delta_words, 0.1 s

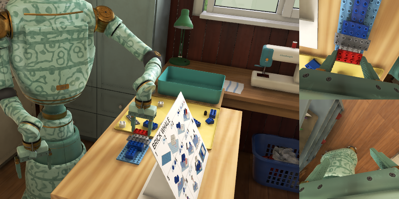R -413 866 1076, 0 100 0, -84 0 -55, 110. L 15 721 1204, 0 100 0, -95 0 31, 63. Base. Camera 1579, 3 43 90, 100 -7 0

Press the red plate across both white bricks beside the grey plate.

R right 0 L right 1 down 5 away 1 ccw 1 close 10
